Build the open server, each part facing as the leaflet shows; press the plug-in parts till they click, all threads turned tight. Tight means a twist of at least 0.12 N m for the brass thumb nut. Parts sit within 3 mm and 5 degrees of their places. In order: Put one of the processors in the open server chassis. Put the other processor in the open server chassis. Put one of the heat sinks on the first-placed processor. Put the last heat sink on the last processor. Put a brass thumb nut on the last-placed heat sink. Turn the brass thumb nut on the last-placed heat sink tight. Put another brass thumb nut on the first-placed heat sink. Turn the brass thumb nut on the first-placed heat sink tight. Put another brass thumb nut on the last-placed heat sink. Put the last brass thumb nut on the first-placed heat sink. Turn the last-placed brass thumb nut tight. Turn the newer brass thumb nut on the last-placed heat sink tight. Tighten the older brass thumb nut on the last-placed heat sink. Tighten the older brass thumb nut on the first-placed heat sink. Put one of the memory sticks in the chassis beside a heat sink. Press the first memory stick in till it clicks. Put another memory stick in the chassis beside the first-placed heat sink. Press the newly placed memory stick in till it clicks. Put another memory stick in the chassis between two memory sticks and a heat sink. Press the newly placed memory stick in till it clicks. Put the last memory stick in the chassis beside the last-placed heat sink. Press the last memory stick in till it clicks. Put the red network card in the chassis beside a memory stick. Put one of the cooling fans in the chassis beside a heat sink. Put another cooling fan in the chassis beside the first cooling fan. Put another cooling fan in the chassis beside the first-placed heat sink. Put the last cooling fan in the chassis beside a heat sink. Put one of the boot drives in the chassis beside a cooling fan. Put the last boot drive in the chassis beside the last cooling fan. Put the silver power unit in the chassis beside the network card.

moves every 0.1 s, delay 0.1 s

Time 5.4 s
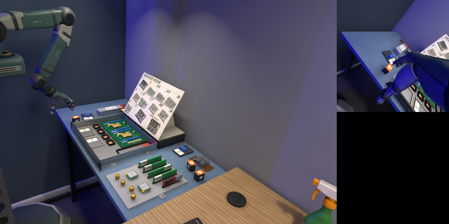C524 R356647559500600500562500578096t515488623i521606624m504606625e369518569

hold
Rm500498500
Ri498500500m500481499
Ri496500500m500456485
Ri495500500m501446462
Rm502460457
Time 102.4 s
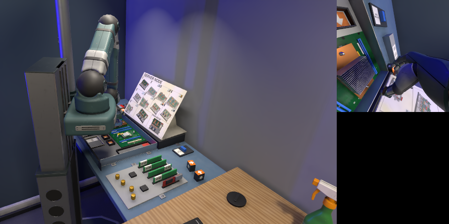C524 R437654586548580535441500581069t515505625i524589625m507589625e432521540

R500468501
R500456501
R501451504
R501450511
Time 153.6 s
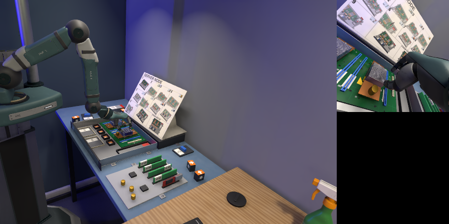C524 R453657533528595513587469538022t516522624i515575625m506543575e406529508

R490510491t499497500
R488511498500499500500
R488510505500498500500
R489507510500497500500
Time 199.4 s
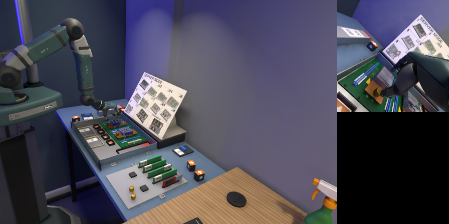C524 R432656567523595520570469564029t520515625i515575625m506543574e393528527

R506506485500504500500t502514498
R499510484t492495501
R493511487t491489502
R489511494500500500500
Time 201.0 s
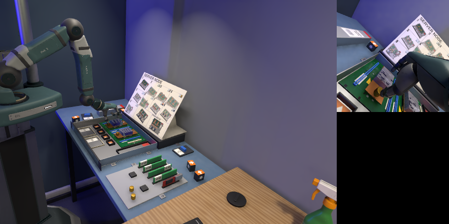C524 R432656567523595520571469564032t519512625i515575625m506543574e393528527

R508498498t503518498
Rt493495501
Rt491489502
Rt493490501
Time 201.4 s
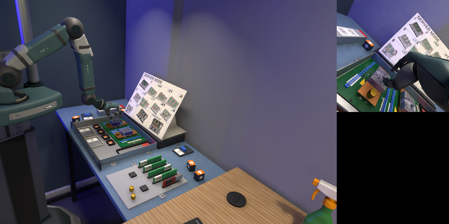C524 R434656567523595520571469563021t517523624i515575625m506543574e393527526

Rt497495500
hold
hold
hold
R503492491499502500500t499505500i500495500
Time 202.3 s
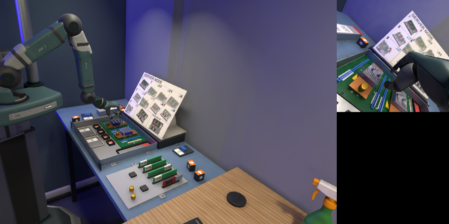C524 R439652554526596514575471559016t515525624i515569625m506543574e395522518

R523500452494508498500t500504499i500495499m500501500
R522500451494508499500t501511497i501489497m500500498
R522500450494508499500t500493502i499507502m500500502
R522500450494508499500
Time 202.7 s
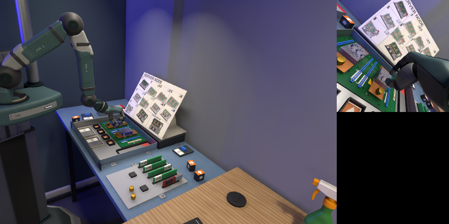C524 R447652535528596504581474553001t516535622i516559623m506544572e400521507

R520499450495509499500
R518499449495509500500
R517500448494508500500
R516500447494508500500
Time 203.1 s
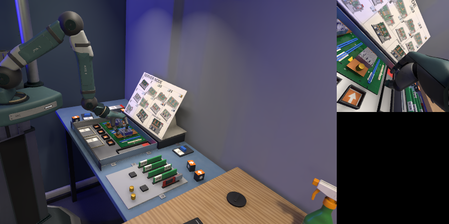C524 R454652514528596494587478545015t515526624i515568626m506544574e403520496

R515500447494508501500
R514500448494508501500
R514500448495508501500
R515500447495508501500
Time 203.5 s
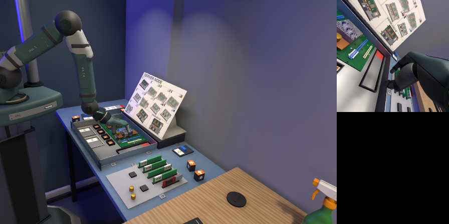C524 R460652489525595481592483534015t515526625i515568626m506544574e405519484

R517500447494507502500
R518499448494507502500
R518499449495507502500
R518500449495506502500
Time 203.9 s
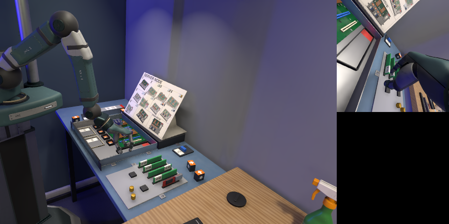C524 R466652470520594473595487527015t515526625i515568626m506544574e405520473

R518500449495506502500
R518500449495505502500
R518501449495505502500
R517508451496504503500
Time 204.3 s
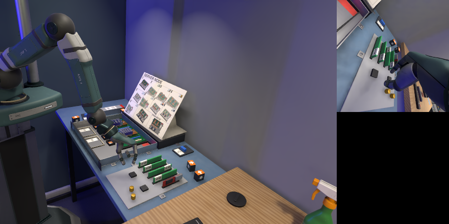C524 R473652448514593465598492520015t515526625i515568626m506544574e406523463

R515516456496504503500
R511524470
R505528484
R501519494499500500500
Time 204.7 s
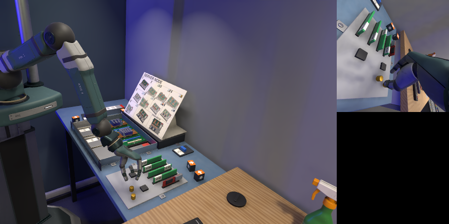C524 R478661432509592461599497516015t515526625i515568626m506544574e410533456

hold
hold
hold
hold
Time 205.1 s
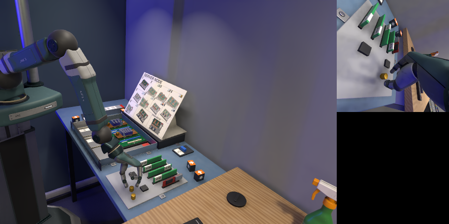C524 R478663432509591461599497516015t515526625i515568626m506544574e411534455

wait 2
R500501501
R500501502
R500501502
R500502501
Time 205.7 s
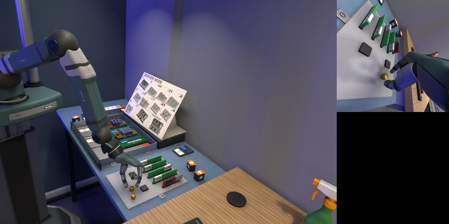C524 R478663432509591461599497516015t515526625i515568626m506544574e411534456

R500508500
R500512500
R500509500
hold
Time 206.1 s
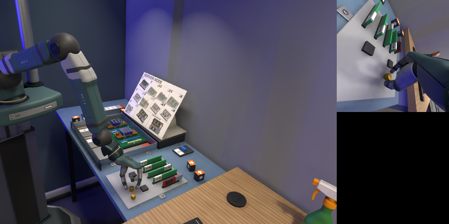C524 R478667432509592461599497516015t515526625i515568626m506544574e413537455

hold
Rt500506500i500495500
hold
Rt500506500i500494500
Rt499505500i500494500
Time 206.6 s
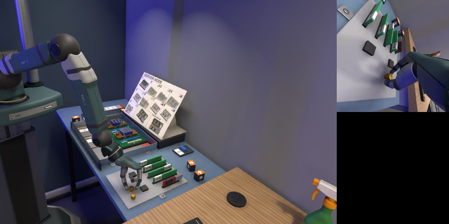C524 R478667432509591461599497516008t516531625i516564626m506544574e413537455

Rt499505500i500494500
Rt500503499i500496499m500500499
Rt501508497i501492497m500500497
Rt502513495i502487495
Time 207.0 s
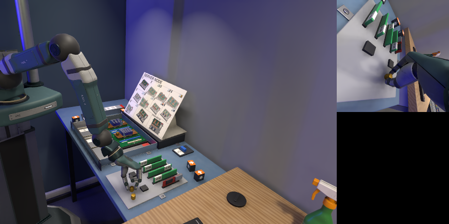C524 R478667432509591461599497516006t515532625i515561626m506544574e413537455

Rm500500497
R500497500t501514496i502487496m500500497
R500493501t501514496m500500497
R499482504500499500500m500500497
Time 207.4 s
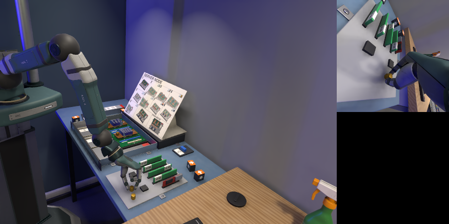C524 R478666432510591461599497516004t515533624i515560626m506544570e412536455

R498473509500498500500
R496474524500495500500m500500497
R494480540500493500500
R493489549500491500500i502486495m500500497
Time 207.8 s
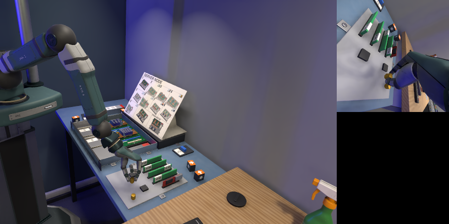C524 R477657440512591461598496521004t515533624i515560626m507544567e408527462

R492496552500490500500
R492500553500489500500m500500497
R492501554500489500500
R492501554500489500500
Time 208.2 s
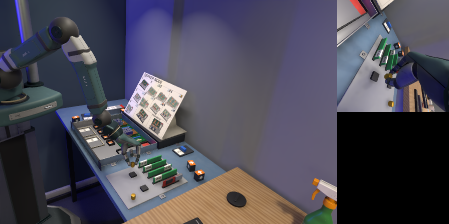C524 R475655462518591463593496536004t515533624i515560626m507544563e408524472

R491500554501489500500
R491500554501489501500
R492500555500488501500
R492500555500488500500
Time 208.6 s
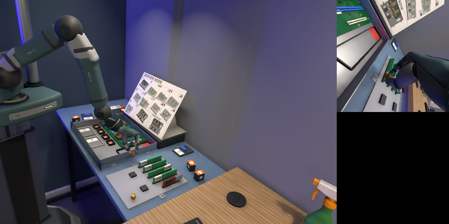C524 R472655484523591467586497550004t515533624i516560626m507544563e408523484

R492500554501489500500
R491499554501489500500
R491499554500488500500
R491500555500488500500
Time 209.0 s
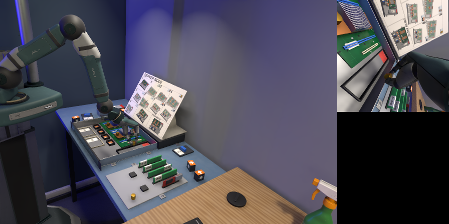C524 R470655507528591471576497564004t515533624i516560626m507544563e406523495

R491500555501489500500
R491500554501489500500
R491500554500489500500
R490500554500489500500
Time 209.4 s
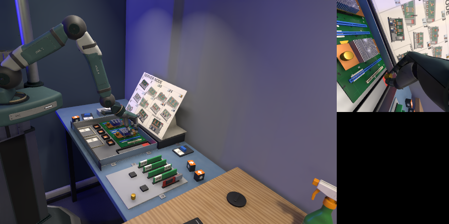C524 R467655530533591476564497576004t515533624i516560626m507544563e403525507

R491501552501490500500
R493507542501492500500
R494512529500495500500
R496510516
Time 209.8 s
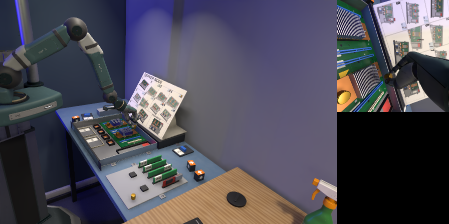C524 R465657549536591480554497584004t515533624i516560626m507544563e402529515

R498503506501499500500
R499500501
hold
hold
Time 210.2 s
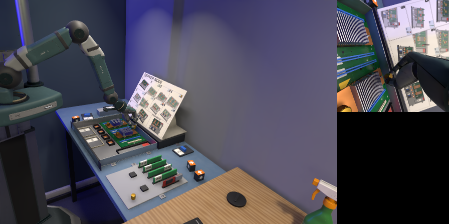C524 R464659552536591481553496585004t515533624i516560626m507544563e402530516

hold
hold
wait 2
R499501500500499499500
R498502500500498498500
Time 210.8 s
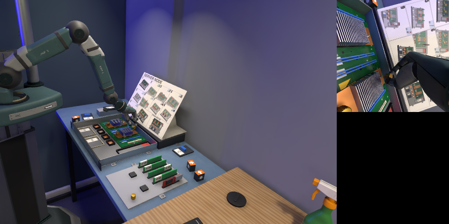C524 R464659552536591482553496585004t515533624i516560626m507544563e402530516

R498502500500499498500
R500502500
R500505500
R500507499
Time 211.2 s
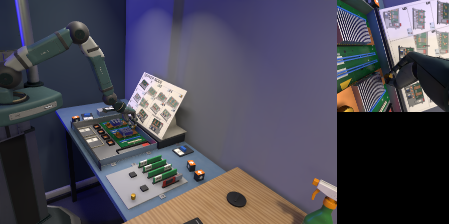C524 R464660552538591482551495586004t515533624i516560626m507544563e403531517

R499508500
R500507500
hold
Rt503514496i502488496m500501500
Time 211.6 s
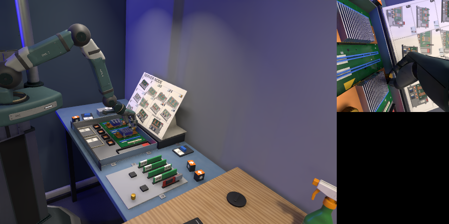C524 R464663552538591482552495586004t515533624i516560625m507544563e404533517

Rt503512497i502489497
Rt503513496i502488496
Rt503514496
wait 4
R500500500502504504500
R501499500505509509500
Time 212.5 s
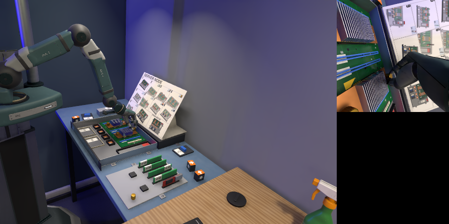C524 R464663552534592482555496583005t514533624i516560625m507545563e404533517

R502499500507514512500
R502499499509517512500
R502499499510518511500t506514496
R502499499511519511500
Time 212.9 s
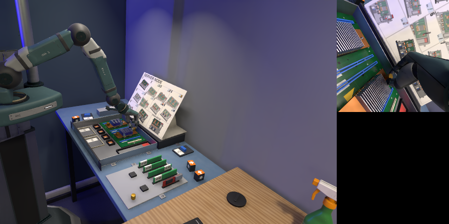C524 R464663552517598488572496570005t513533624i516559625m507545563e404532516

R501499498511519510500
R501500498512519509500
R501500498513519508500
R500500498513520507500
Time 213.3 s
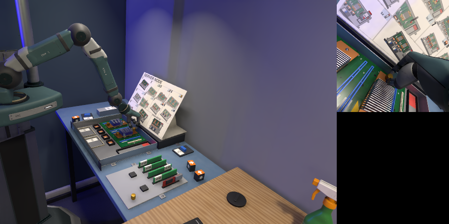C524 R464663551502600503589497546004t513533624i516560625m507545563e405532514

R500500497514519506500
R500501497514519505500
R499501497515519504500
R499501498516518503500
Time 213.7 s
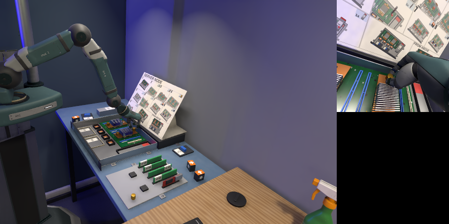C524 R464663551499597523598497519005t514533624i516560626m507545563e406533513

R499501498515516502500
R499501498512512501500
R499501499507507501500
hold
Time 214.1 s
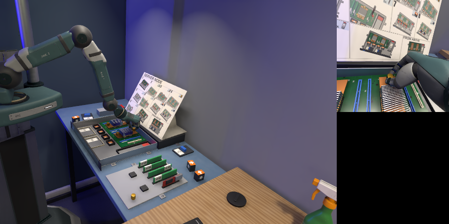C524 R464663551503592539600497501005t515533624i515560626m507545563e407534513

hold
Rt504510497i501490497
Rt501504499i500497499
Rt500499500i500501500
Rt500497500i500503500
Rt500495500i500504500
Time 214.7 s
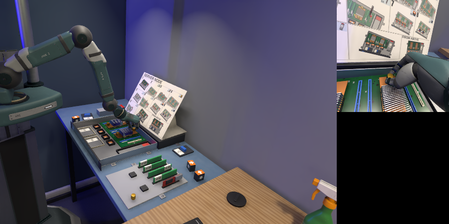C524 R464663551503592539600497501006t515532624i515562626m507545563e407534513

hold
hold
Rt500495501
R499499499t499495501
R499493500t499494501
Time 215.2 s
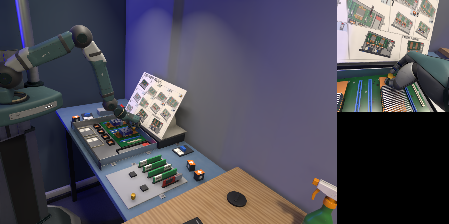C524 R464663551503592539600497501010t517530624i515566626m507545563e407534513

R499487500t498495500
R500483500t498496500
R500483500t499500500m500499504
R500490500t500502500m500499506
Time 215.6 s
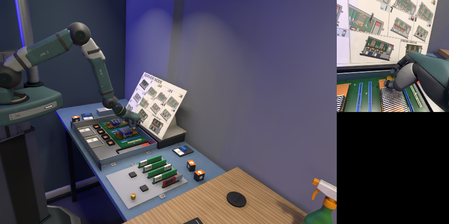C524 R464657551503592539600497501016t515525625i515566626m507545563e404529512

Rm500497506
Rt500502500m500499506
Rm499500505
R500499498t500499500i500502500
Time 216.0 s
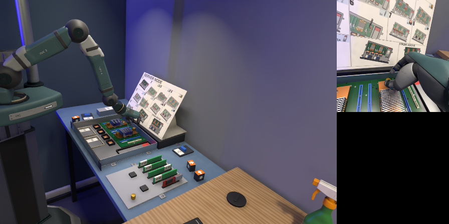C524 R464656551503592539600497501012t515528625i515566626m507543572e404528511

R501492490499500499500
R503487480497500498500m500501502
R505489466494500497500
R507496454492500496500m500500501
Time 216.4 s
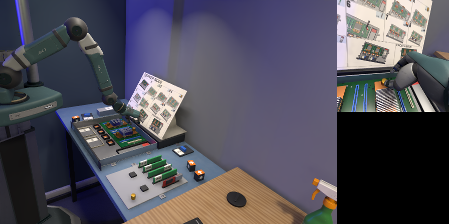C524 R465652543505594535600494501015t515526625i515568626m506544574e403524507

R508500449491500496500
R508500448491500497500
R508499448490500497500
R508500447490500497500
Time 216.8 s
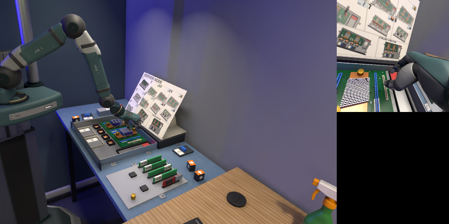C524 R468652521510597522599490502015t515526625i515568626m506543574e405522497

R509500447490501497500
R509500448490501498500
R508500448490501499500
R508499447490501499500
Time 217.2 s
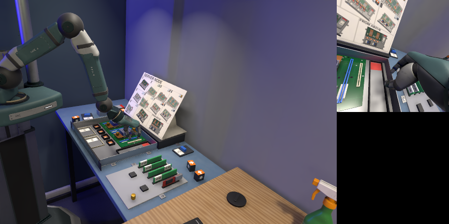C524 R471652498513599508599487503015t515526625i515568626m506543574e406521486

R508499447490501499500
R508500447490500499500
R508500447490500500500
R509500447490500500500
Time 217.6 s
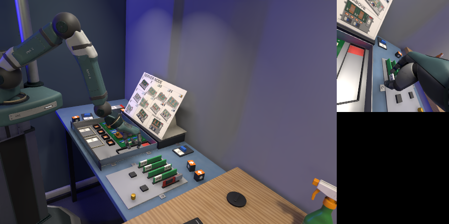C524 R473652479513599495599487504015t515526625i515568626m506543574e406521476

R509500447490500500500
R508500447490500501500
R508500447490500501500
R508500447490499502500
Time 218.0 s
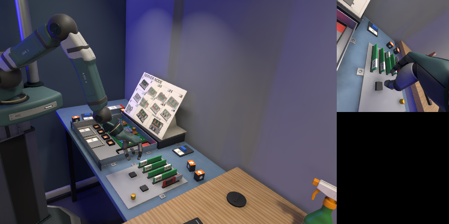C524 R477652453512597479599489506015t515526625i515568626m506543574e406523466

R508500447490499502500
R508501448490499502500
R507508450491499502500
R506516454492499502500
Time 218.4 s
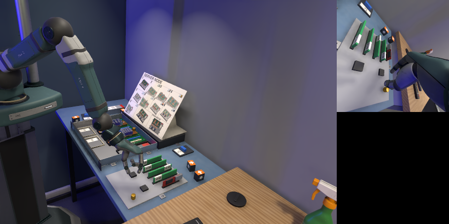C524 R479652434509594467599494508015t515526625i515568626m506543574e407527456

R504524468494499502500
R502528483
R500519494
hold
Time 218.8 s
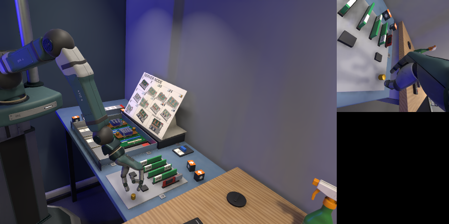C524 R481662422506592461599497510015t515526625i515568626m506543574e411536451

hold
R500500500
hold
R500500500
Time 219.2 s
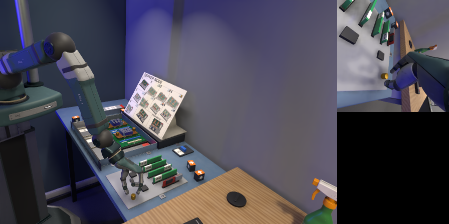C524 R481663422507592460599497510015t515526625i515568626m506543574e411536451

hold
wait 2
R502500499
R503501499
hold
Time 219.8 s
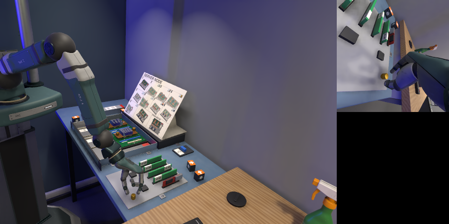C524 R481663422507592460599497510015t515526625i515568626m506543574e411536451

R500503500
R500507500
R500511500
R500509500
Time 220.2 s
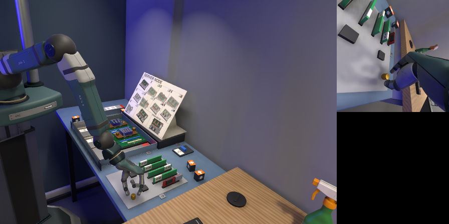C524 R481665422507592460599497510015t515526625i515568626m506543574e412539451

hold
hold
hold
Rt500506500i500493500
hold
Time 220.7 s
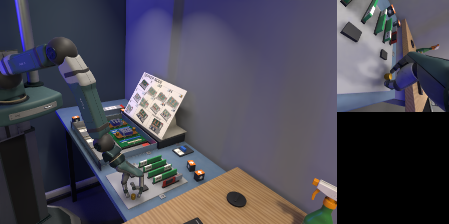C524 R481667422507592460599497510014t515526625i515568626m506543574e412540450

Rt500505500i500492500
Rt500505500i501492500
Rt500501499i500496499
Rt501507498i501493497m500500499
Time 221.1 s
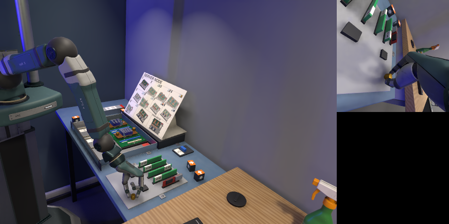C524 R481667422507592460599497510006t515531625i516560627m506543574e412539450

Rt501512496i502489495m500500497
Rt501515495i502487495
R500498500m500500497
R500496500t501510497i501492497m500500497
